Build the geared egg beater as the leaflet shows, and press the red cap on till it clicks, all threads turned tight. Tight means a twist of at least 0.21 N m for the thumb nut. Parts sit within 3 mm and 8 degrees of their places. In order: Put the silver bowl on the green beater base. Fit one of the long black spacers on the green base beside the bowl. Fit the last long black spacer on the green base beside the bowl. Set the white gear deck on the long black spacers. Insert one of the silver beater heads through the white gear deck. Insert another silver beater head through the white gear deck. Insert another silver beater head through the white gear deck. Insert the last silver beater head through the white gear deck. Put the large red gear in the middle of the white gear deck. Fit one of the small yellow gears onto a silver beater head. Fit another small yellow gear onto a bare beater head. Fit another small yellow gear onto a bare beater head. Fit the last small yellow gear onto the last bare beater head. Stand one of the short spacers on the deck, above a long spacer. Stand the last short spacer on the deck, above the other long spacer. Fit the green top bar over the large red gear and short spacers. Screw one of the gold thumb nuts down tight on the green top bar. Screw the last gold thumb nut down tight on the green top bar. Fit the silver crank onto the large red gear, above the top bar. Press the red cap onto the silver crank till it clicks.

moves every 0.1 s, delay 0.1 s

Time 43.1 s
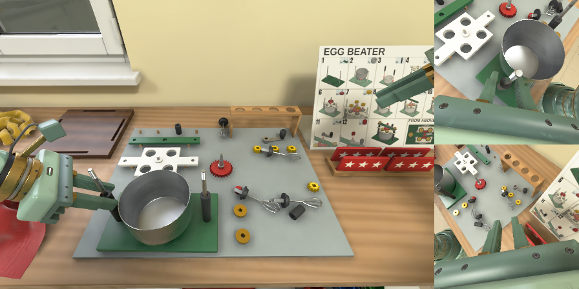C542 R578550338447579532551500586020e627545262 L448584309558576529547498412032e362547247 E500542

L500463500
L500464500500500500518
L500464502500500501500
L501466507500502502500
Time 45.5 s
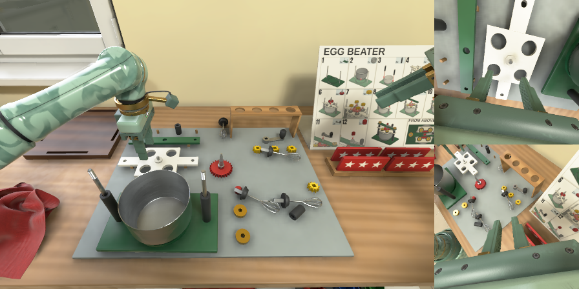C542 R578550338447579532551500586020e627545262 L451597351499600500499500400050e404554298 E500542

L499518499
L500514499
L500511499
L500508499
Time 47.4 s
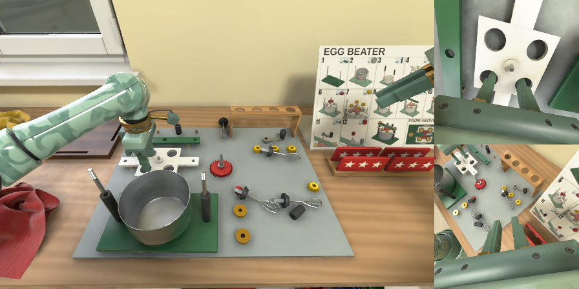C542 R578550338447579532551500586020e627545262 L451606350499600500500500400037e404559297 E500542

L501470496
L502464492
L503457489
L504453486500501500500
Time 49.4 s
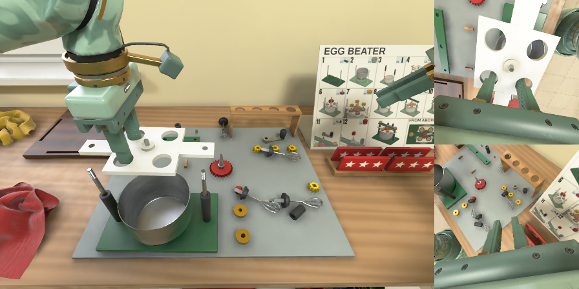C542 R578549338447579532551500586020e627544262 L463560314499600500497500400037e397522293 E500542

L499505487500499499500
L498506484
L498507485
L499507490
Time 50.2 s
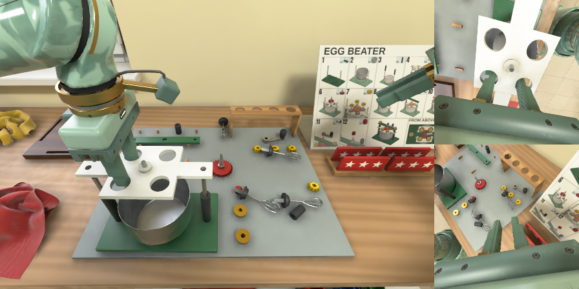C542 R578549338447579532551500586020e627545262 L462567307500600500498500400037e393527292 E500542

L500508499
L500504499
hold
hold
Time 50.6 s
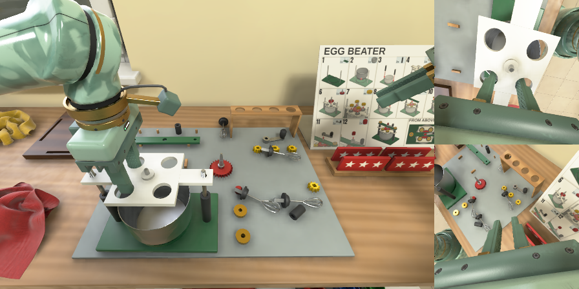C542 R578549338447579532551500586020e627545262 L462570307501600500498500400037e393529292 E500542

L500511500
L500521500
L500527499
L501525499
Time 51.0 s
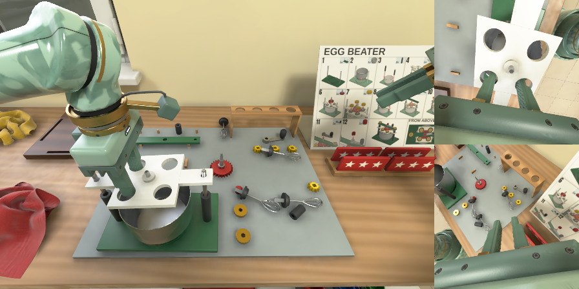C542 R578549338447579532551500586020e627545263 L462576308502600500498500400038e393534293 E500542

L501515499500500500500
L501508499
hold
hold
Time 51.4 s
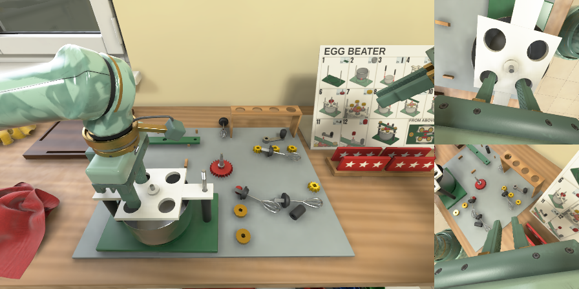C542 R578549338447579532551500586020e627545262 L462582308500600500498500400038e393537293 E500542

hold
hold
L500500499500500500512
hold
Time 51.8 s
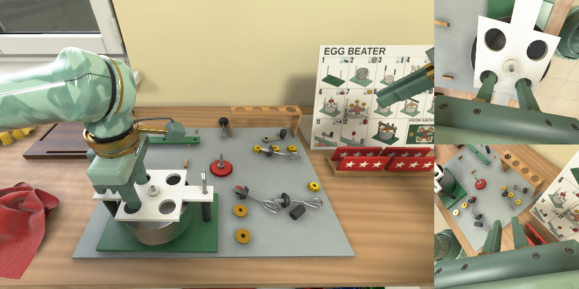C542 R578549338447579532551500586020e627545262 L462582307500600500498500400038e393537293 E500542

hold
L500499500500500499500
hold
hold
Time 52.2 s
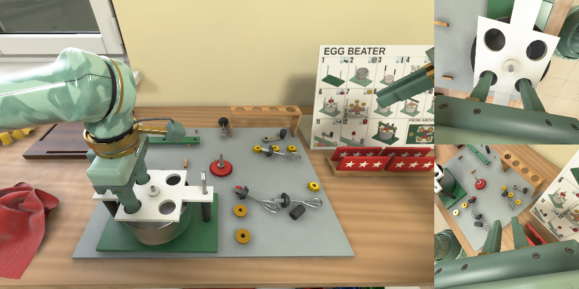C542 R578549338447579532551500586020e627545262 L462582307500600500498500400050e393538292 E500542

L500500499
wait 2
R487511503497499493510 L500486500e503493501
R475522508494497487500 L500472500
R469526510492496484500 L499466500
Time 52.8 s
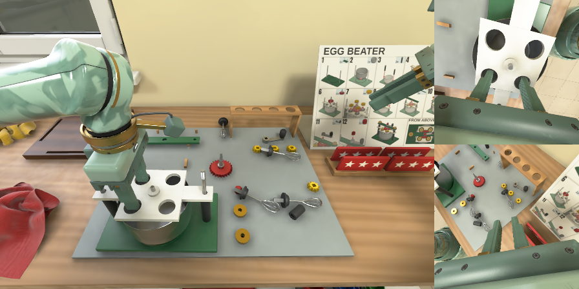C542 R573554340454585527549499587030e624544268 L462576308500600500498500400050e393534293 E500542

R470526509492496484500 L498467500
R471526509493496484500 L493469503500498498500
R471526509494496483500 L485473507501496495500
R470525510495497483500 L474481514501493491500
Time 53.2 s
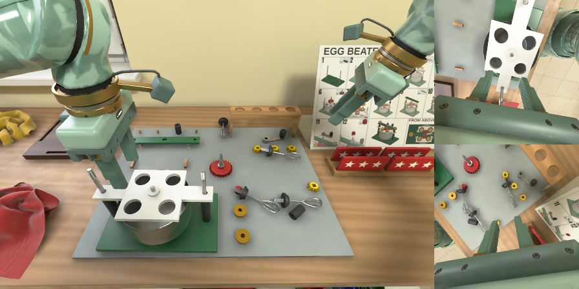C542 R560566344475596514544498590030e612541282 L459563309504600500501500400050e390526289 E500542

R470525511497498482500 L466488519501490488500
R471525511498498482500 L463491521502489487500
R472524510500498482500 L462491522502490486500
R473522510501498483500 L463490522503490487500
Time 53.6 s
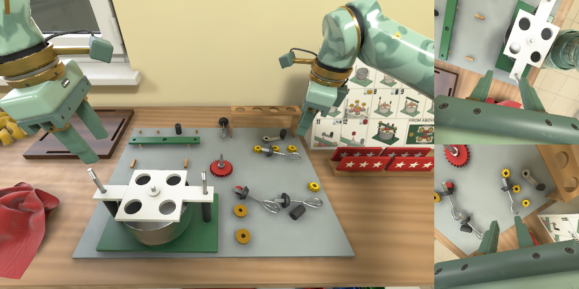C542 R548577349501600509539491591030e597538294 L444558319523597504516501401050e377532277 E500542

R473522511502499483500 L463490522503489487500
R473522511503499482500e454492517 L462490522504489487500
R473521511504498482500e451488514 L462490523504489487500
R474520511504498483500e448491511 L462490522505490487500
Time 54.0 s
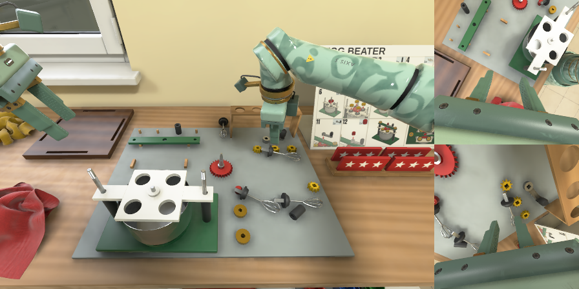C542 R536587355528595512533478592030e577535302 L427554329540590515532501405050e370536267 E500542

R476519511504499484500e448497507 L463490522505490488500
R485511506503499490500e467500503 L462489523505489488500
L465490522505490488500
L480493513504494493500
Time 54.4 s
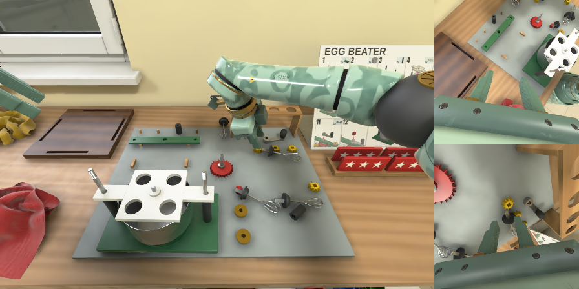C542 R530592358542589516528470591030e562534304 L410550339553580528546500411050e367539262 E500542

L494497504
R500500500
hold
hold
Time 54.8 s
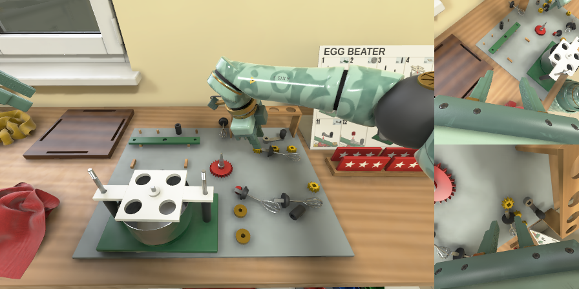C542 R530592358542589516528470591030e562534304 L408549341554578530548501412050e366539262 E500542

hold
R500499499
L501499499
hold
R501499499
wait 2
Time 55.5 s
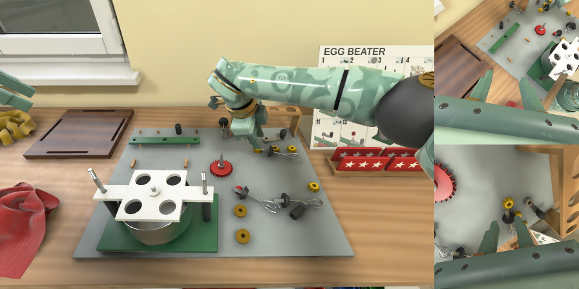C542 R530592358542589516528470591030e563534304 L409549341554579530548501412050e366539262 E500542

R505507502
R510515504499500499500
R511518504 L501500500
R509517503
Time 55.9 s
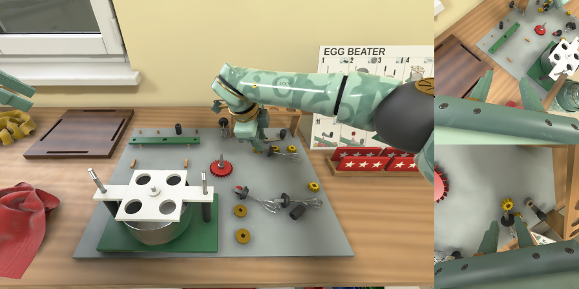C542 R533597359543589515528471592030e563537304 L409549341554579530548501412050e366539262 E500542

R507514502
R505511501
R504507501e501500500
R503505500e501496500
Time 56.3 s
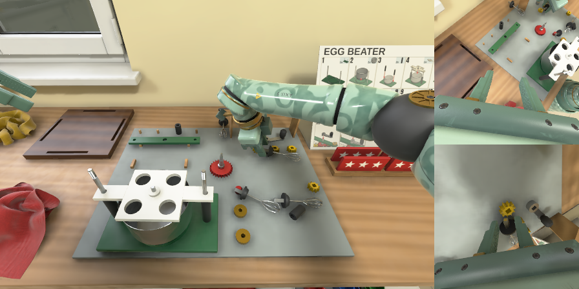C542 R536603360543589515528471592030e565540304 L409549341554579530548501412050e366539262 E500542

hold
hold
hold
R500499500500500500470
hold
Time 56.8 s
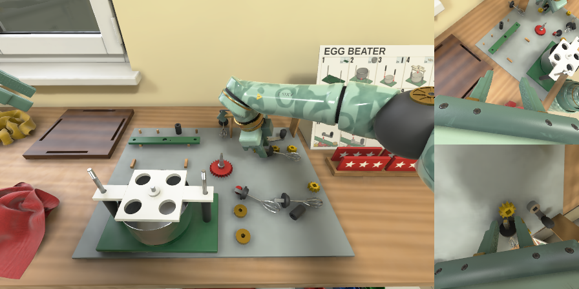C542 R536603360543589515528471592030e565539304 L409549341554579530548501412050e366539262 E500542

R500500499
hold
hold
hold
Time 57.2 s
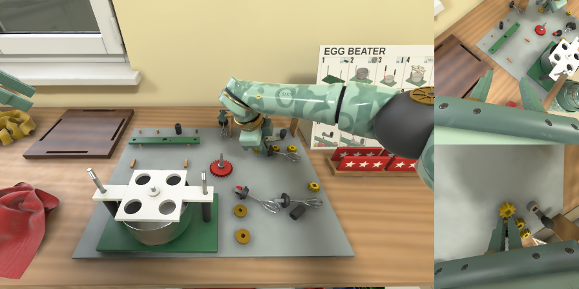C542 R536603360543589515528471592007e565539304 L409549341554579530548501412050e366539262 E500542

R500490500
R499480500500499501500
R495472500498497504500
R490468501496494507500
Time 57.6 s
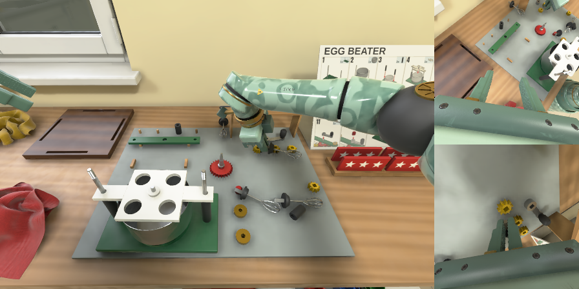C542 R535598360541590516527472592007e566535304 L409549341554579530548501412050e366539262 E500542

R485466502495491510500
R483466502495489513500
R482465501495488514500
R482464501494488513500
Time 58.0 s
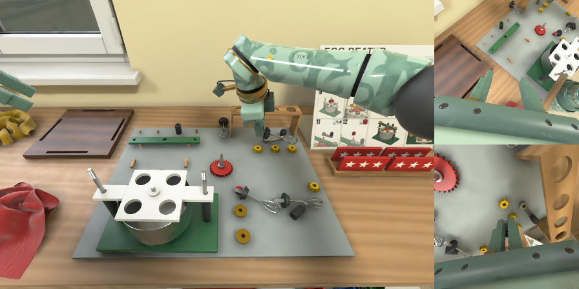C542 R529583361523596514517482597007e567528303 L409549341554579530548501412050e367539262 E500542

R482464501494489513500 L500499499
R481464501494489513500
R481465500495489513500
R480466499495489513500
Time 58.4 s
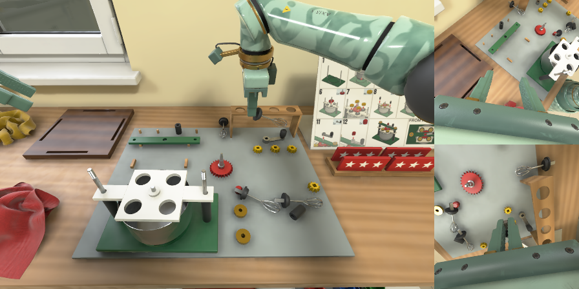C542 R521568362502600507502493600007e564522302 L409549341554579530548501412050e366539262 E500542

R479470495494489513500
R477473492494489513500
R475478489494489513500
R472481485494489513500
